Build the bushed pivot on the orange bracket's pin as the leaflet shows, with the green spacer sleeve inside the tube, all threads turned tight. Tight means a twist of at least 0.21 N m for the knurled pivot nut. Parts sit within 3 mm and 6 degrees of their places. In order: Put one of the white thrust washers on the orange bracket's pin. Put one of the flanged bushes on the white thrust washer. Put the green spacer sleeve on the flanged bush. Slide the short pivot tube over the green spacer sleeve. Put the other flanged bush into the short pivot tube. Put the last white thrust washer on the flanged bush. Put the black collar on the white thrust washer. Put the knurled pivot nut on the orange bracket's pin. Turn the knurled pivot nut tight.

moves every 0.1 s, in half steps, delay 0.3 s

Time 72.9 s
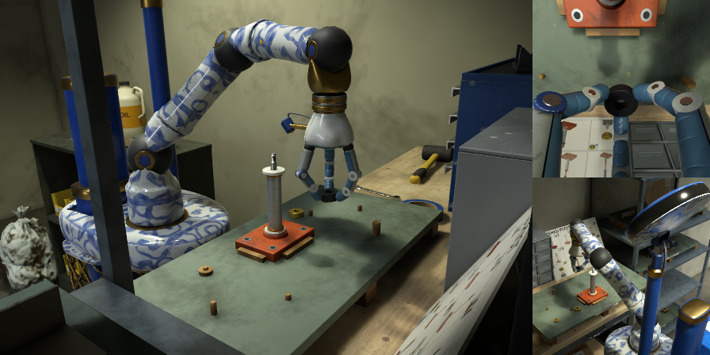C518 R522572446501600500594499535029t500477646i519511646m480512645e480512516

R433452544e428458537
R433470542500500502500e423462534
R447490533
R464502524
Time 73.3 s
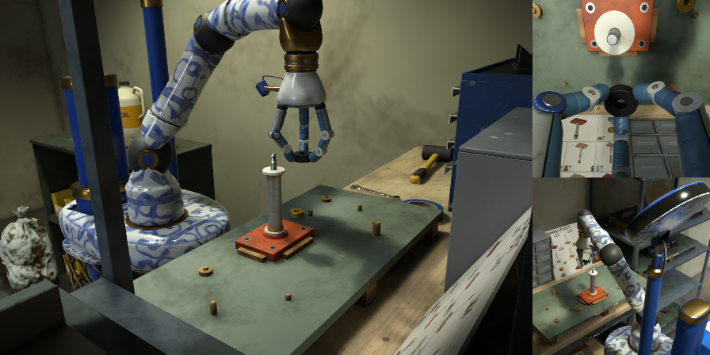C518 R510556454501600500594499535029t500477646i519511646m480512645e467502522

R482504512
hold
hold
R500500500
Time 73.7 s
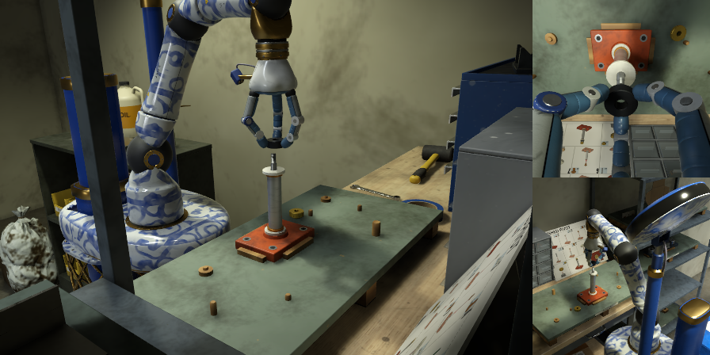C518 R499553461501600500594499535029t500477646i519511646m480512645e452496528

R500502500
R502510500
R502520500
R502522500
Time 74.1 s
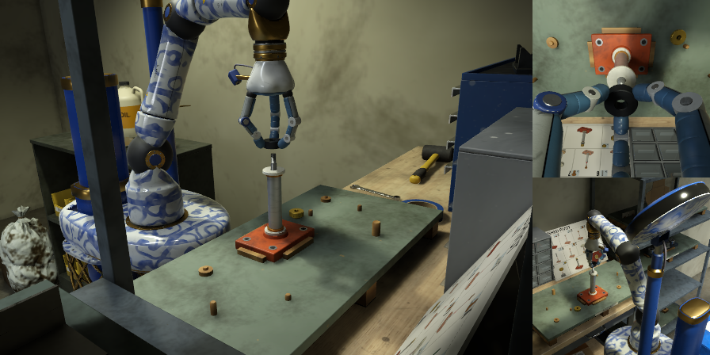C518 R498554461500600500594500535029t500477646i519511646m480512645e452495528

R500522500
R500530500
R500536500
R500530500e509504506
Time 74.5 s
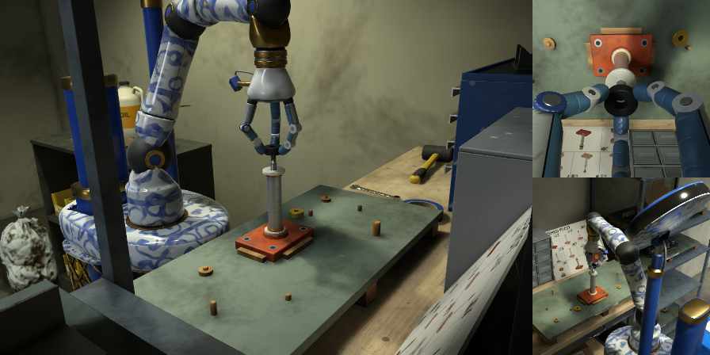C518 R498557461500600500594500535029t500477646i519511646m480512645e452496528

R500520500
hold
hold
hold
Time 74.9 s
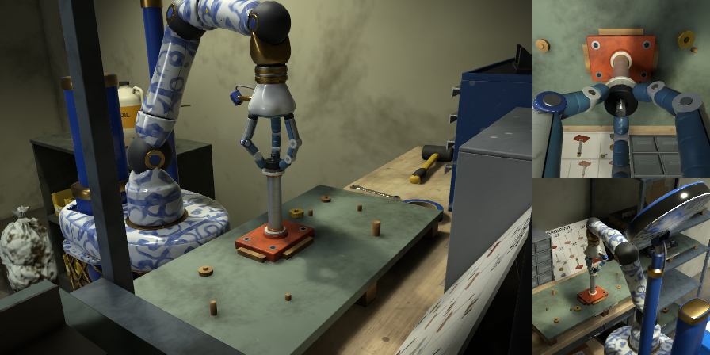C518 R499564461500600500594500535029t500477646i519511646m480512645e453496529

R500504500t500508497i490494496m510495496
Rt500503499i497498499m504498499
R500502500t500499500i501500500m499500500
Rt500499500i501501500m499501500
Rt500498500i501501500m499501500
Rt500498500i502501500m498501500
Rt500494500i506503500m495503500
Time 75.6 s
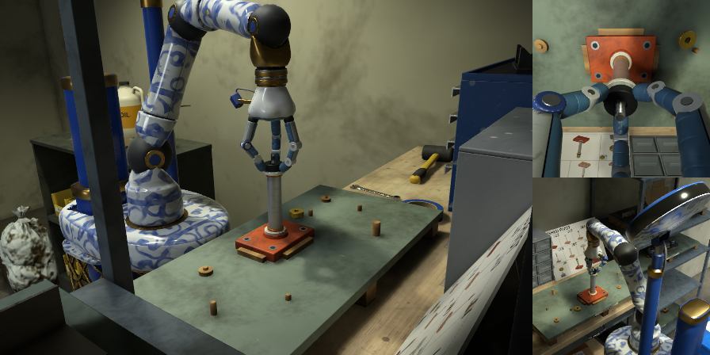C518 R499565461500600500594500535031t500476646i520511646m479512646e454496529

Rt500492500i508505500m492505500
Rt500493501i507504501m494504501
Rt500495501i505503501
hold
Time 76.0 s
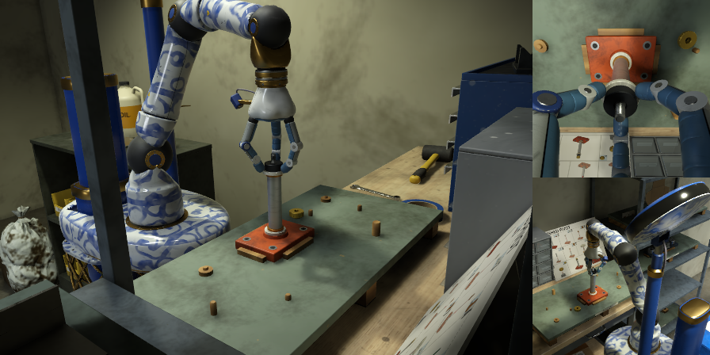C518 R499565461500600500594500535040t500472646i524513646m475514646e454496529

hold
R500496500
R500478502
R501460506
R509452525500502500500
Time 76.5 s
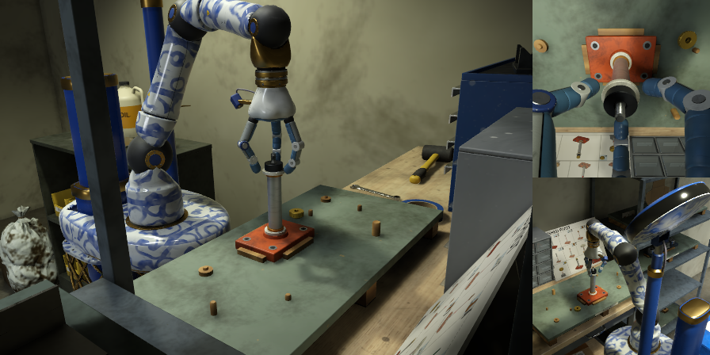C518 R499565461500600500594500535053t500465647i530517647m470517647e454496529

R517456545500504500500e483496518
R526484568500504500500e482496530
R533520583500504500500e486500540
R533552585502506500500e495504544
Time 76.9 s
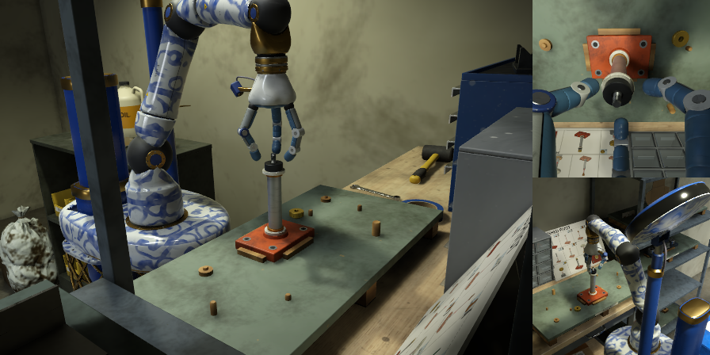C518 R499558463500600500594500535053t500465647i530517647m470517647e451495529

R529572576502506500500
R525588564502506500500
R521596553
R516596538500504500500e528518527
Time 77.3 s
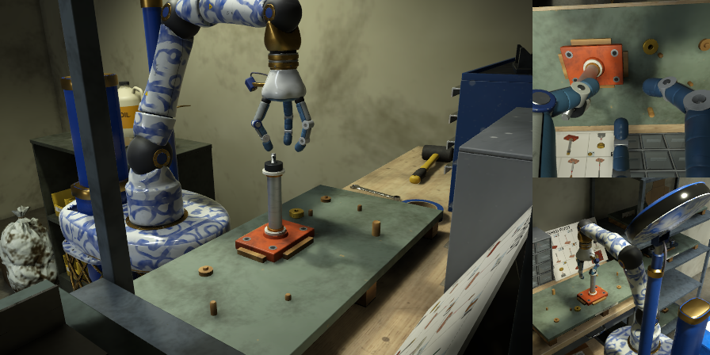C518 R506561480500600499595500531053t500465647i530517647m470517647e448495537

R509594525e533520524
R505578513
R501552506
R500526500
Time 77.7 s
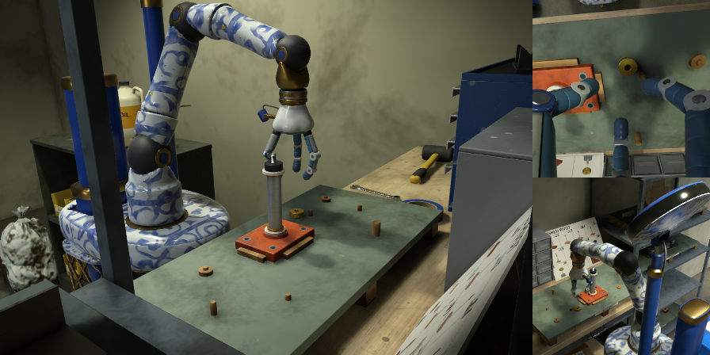C518 R510581491499600500596501528053t500465647i530517647m470517647e452498545

hold
hold
hold
R500508500t500501500i499500500m501499500
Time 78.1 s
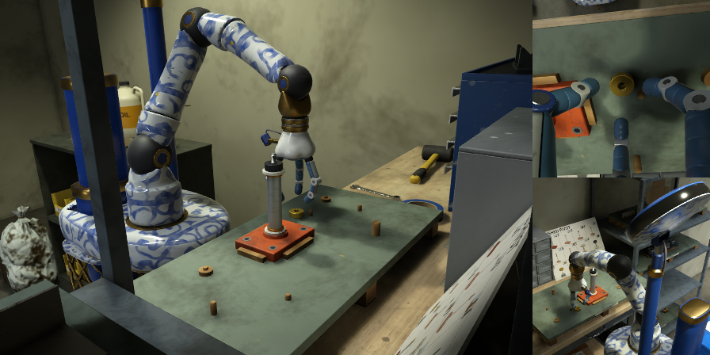C518 R511594493500600500596500527053t500465647i530517647m470517647e457501546

R500518500t500505499i494497499m506497499
R500524500t500503500i498499500m502499500
R502528502t500504499i497498499m504498499
R502526502t500508498i491495497m509495497
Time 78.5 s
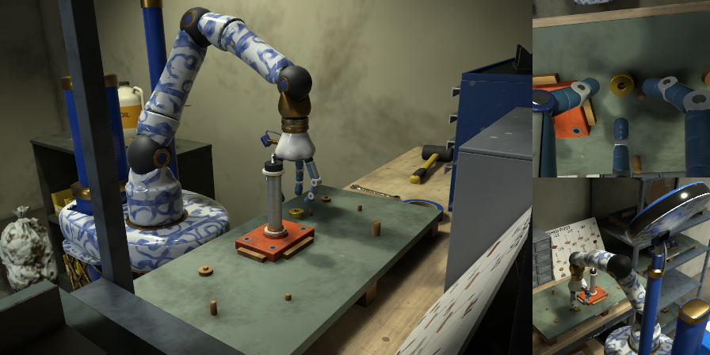C518 R511594493500600500596500527053t500465647i530517647m470517647e457501546

R500524500t500502500i498499500m502499500
R498518498t500499501i502501501m498501501
R500514500
R500508500
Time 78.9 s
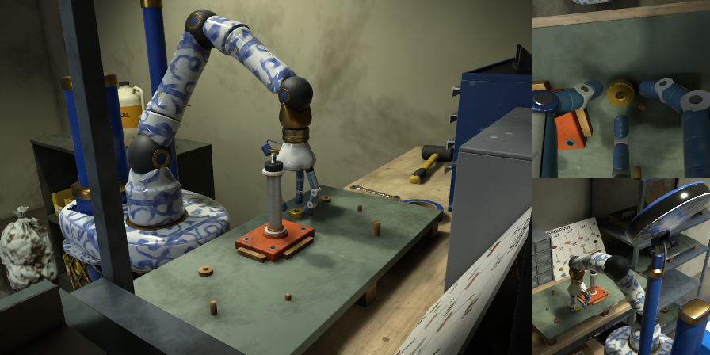C518 R512600494500600500596500527041t500471646i525514645m476514645e460502546

Rt500499500
R500500500
hold
Rt500503500i498499500m502499500
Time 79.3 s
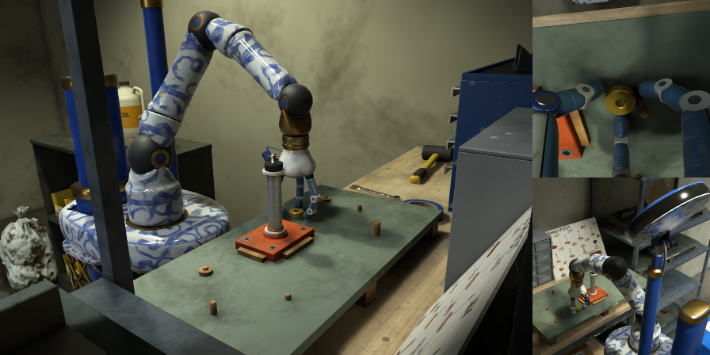C518 R511603493500600500596500527044t500470647i526515646m474515646e462503546

Rt500505500i493496500m504498500
Rt500505500i495497500
Rt500505500m504498500
Rt500505500i496498500m504498500
Rm504497500
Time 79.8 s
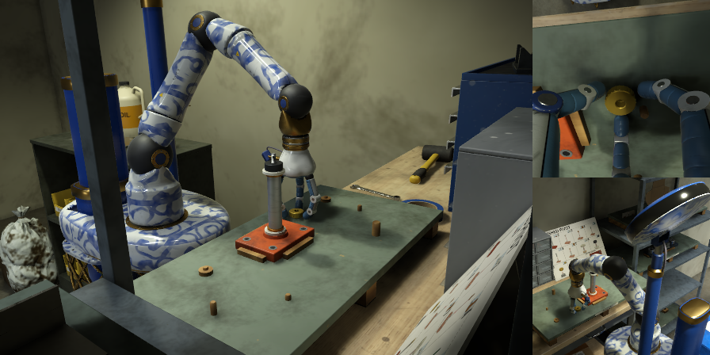C518 R511603493500600500596500527038t500473647i523513646m476514646e462503546

Rt500502499i498499499m502499499
Rt500506497i493495496m508495496
R500496500t500511495i487492493m513492493e503502504
R500482500500498500500i488493494e495498503
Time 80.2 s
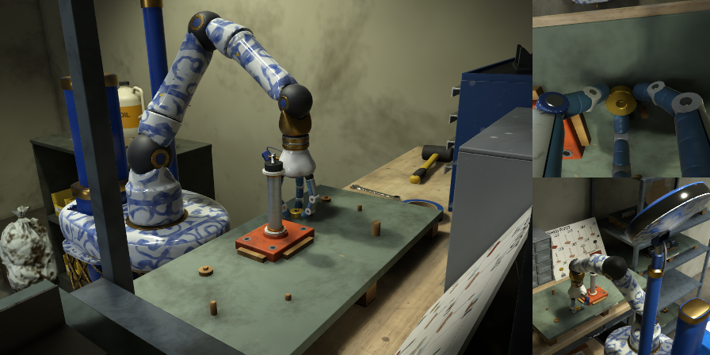C518 R511603493500600500596500527030t500478647i520512647m480512647e462503546

R500462498500492500500t500511495i486492493m514492493e481490498
R497438495500474500500t500512495e462478485
R495420493500456500500i485492492m515491492e449470471
R493408487500438500500t500513494i484491492m516490492e443466458
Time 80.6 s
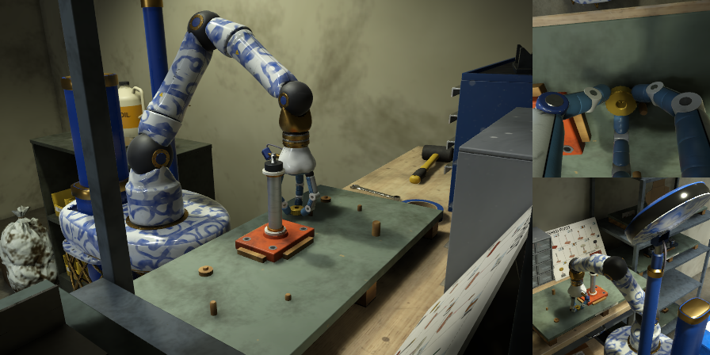C518 R512601493500600500596500529027t500479646i518511645m481511645e461503546

R492404481500426500500e443468448
R489408474500422502500
R487414468500422502500i485491492
R484418460500420502500
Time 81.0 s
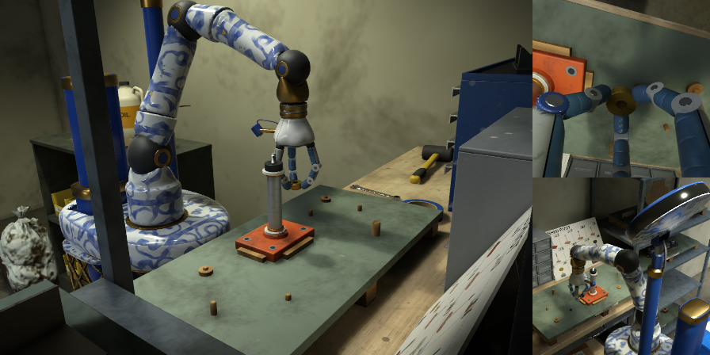C518 R511583491501600500579500562026t500479646i518511645m481511645e451497541

R480422453498420500500
R476430442498422500500
R470442433500428502500
R469462425500444502500e531508500
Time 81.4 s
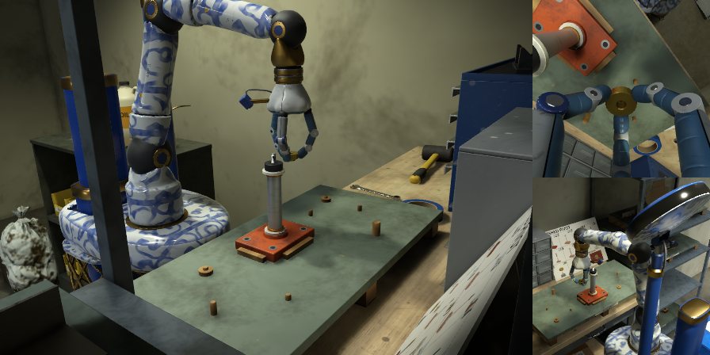C518 R507565484500600500531500595026t500479646i518511645m481511645e440492528

R471478424500462502500
R478490441498480500500
R484498460498492500500
R490500480
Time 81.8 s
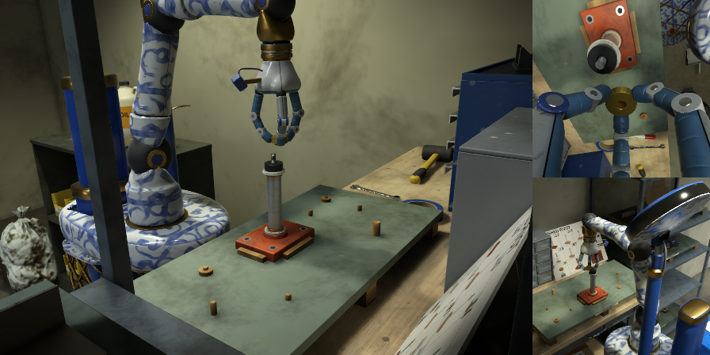C518 R501554469500600500484500599026t500479646i518511645m481511645e441492524

hold
hold
hold
R502510500i486490492m517491491
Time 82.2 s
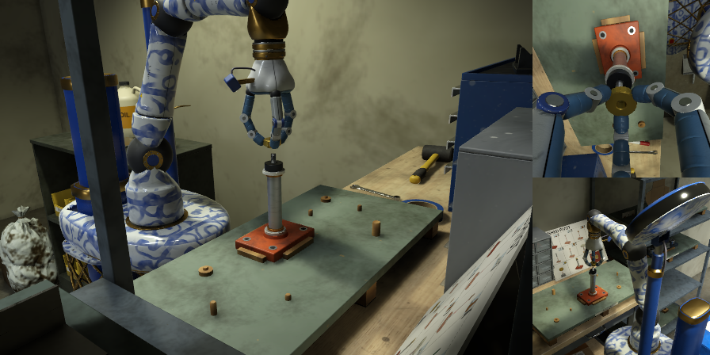C518 R498553461500600500478500597026t500479646i518511645m481511645e445494523

R504520497
R502522498
R500520500
R500518500
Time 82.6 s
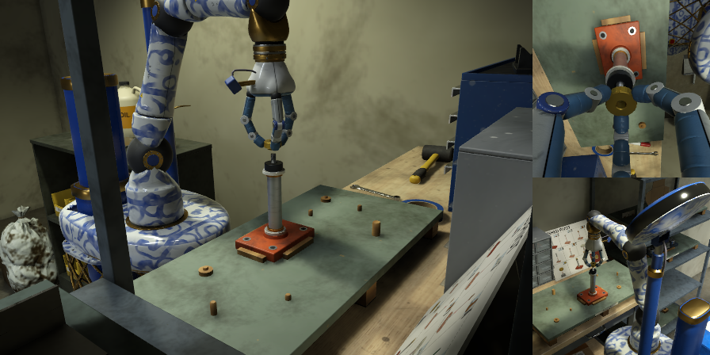C518 R498555461500600500478500598026t500479646i518510645m481511645e446494523

R500514500
R500508500
hold
Rt500514494i484491492m516490492
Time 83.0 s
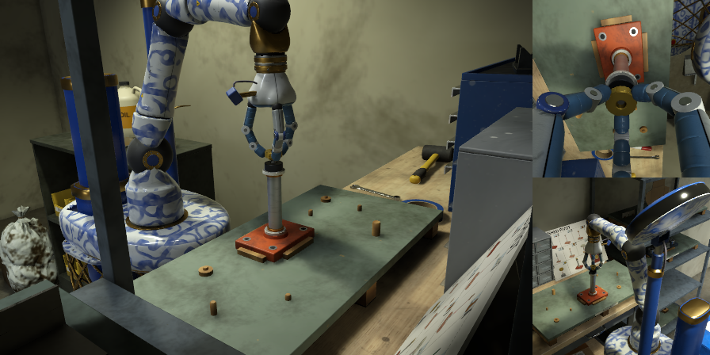C518 R499559461500600500478500598026t500479646i518510645m482511645e446494523

hold
R500502500500508500500
R500502500500546500500e515504511
R500504500500586500500
R500504502500604500500e533510524
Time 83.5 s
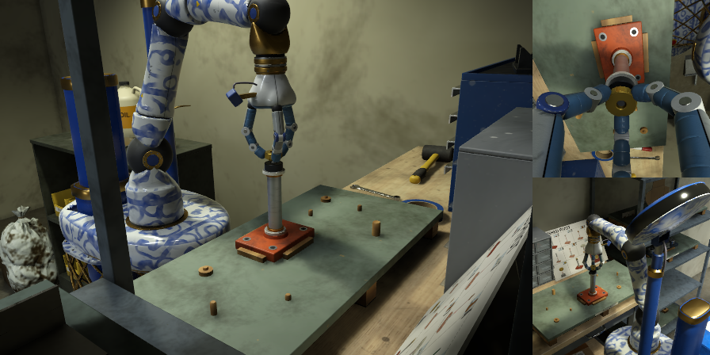C518 R499560461500600500479500598026t500479646i518510645m482511645e446494523

R500504502500608500500
R500504502500610500500e547520531
R500504500502610500500
R500504500500610500500e557530529
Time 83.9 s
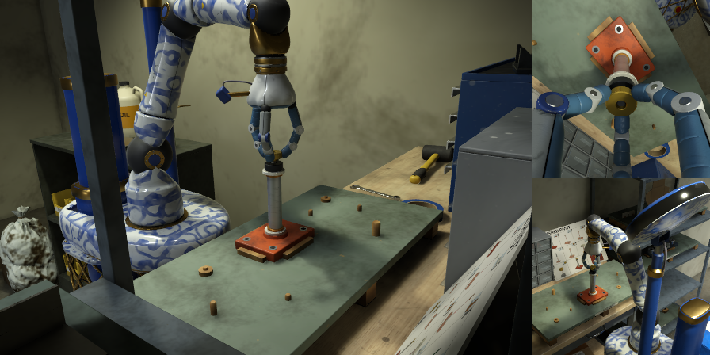C518 R498560461500600499539501592026t500479646i518510645m482511645e450495527

R500504500500608500500
R500504502500608500500t500513494i483492492m515489492e558536525
R500504500500610500500
R502504500500610500500e558542517
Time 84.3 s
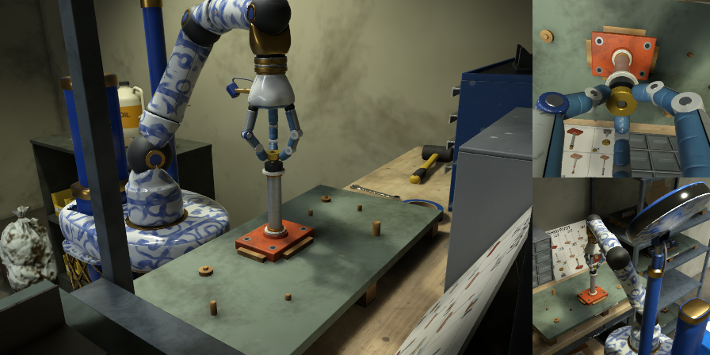C518 R498560461500600499594500535026t500479646i518510645m482512645e461500533

R500506500500610498500
R500506500500610500500e553544508
R500504498500610500500
R500506498500610500500
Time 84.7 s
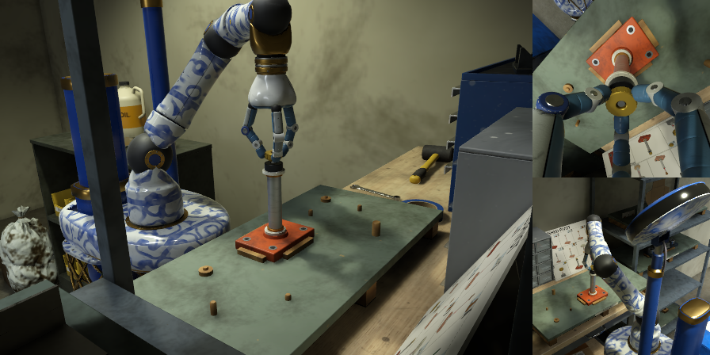C518 R498559461500600500590500457026t500479646i518510645m481511645e472508538

R500506500500610500500e524524499
R500504500500608500500e508508498
R500504498500610498500i483491491m516488491e502502500
R500504500500610500500e502502500
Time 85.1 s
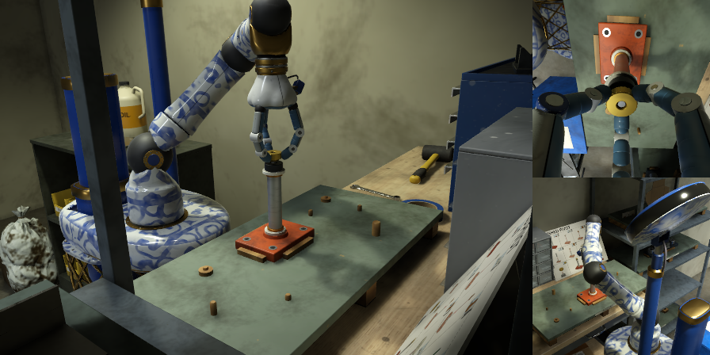C518 R499559461500600499530500405026t500480645i518511645m481511645e482516539

R498504500500610500500e506506501
R498504500500608500500e502502502
R498504500500610500500e500500502
R498504500500608500500e500500502
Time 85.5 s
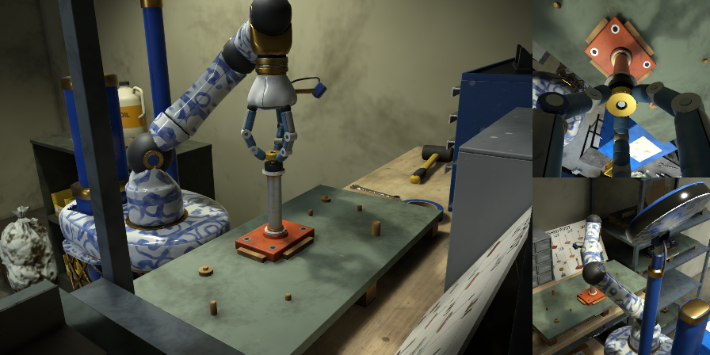C518 R499559461500600500452500412026t500480645i518511645m481511645e483517538

R498504500498608500500e500502502
R498504500498610500500e498500502
R500504502500610500500e502502502
R500504502500608500500e506506501
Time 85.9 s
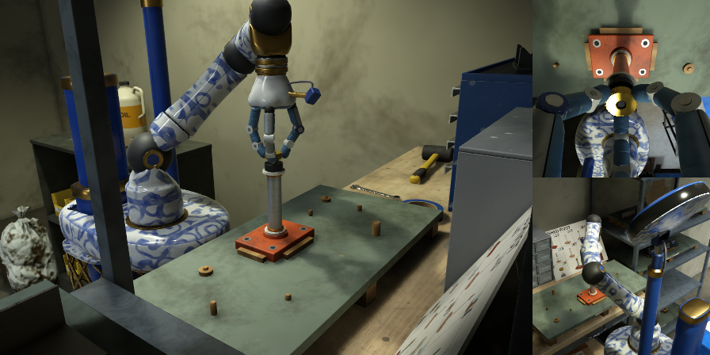C518 R499559461500600500403500474026t500479645i518510645m481511645e484517538

R500504502500602500500e508510500
R500504502500564500500
R500504500500524500500
hold
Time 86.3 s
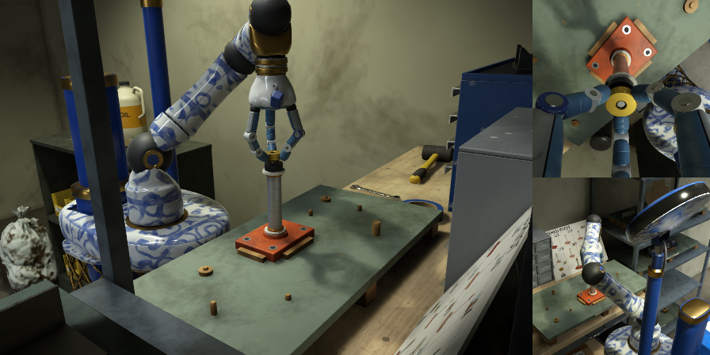C518 R499559461500600500414500552026t500479645i518510645m481511645e484518539

hold
Rt500507497i491495496m508495496
R500504502t500501500i499500500m501500500
R500504502500498500500t500499500i501500500m499500500
R500504502500490502500t500499500i501501500m499501500
R500504500502454502500t500498500i501501500m498501500
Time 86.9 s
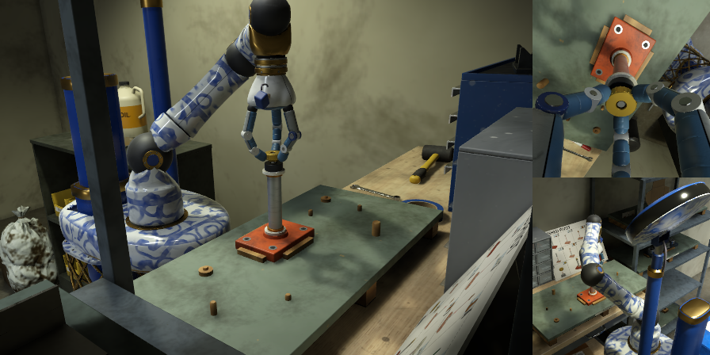C518 R498559461500600500426501567027t500479646i518510645m481511645e485519538

R500500500502416500500t500498500i502501500m498501500
R498498500500396498500t500498500i502501500m498501500
R500498502500390500500
R500498500500390500500t500498500i502501500
